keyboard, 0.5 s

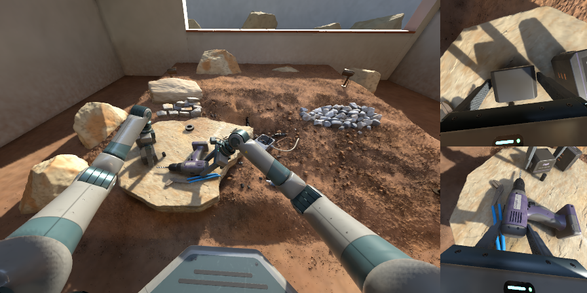R -82 583 485, -61 78 8, 4 -6 100, 67. L -401 596 582, -15 99 -8, -45 0 89, 128. Camera 818, 0 67 74, 100 0 0

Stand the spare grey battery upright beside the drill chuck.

R> x10 L> a3 s1 k8 j15
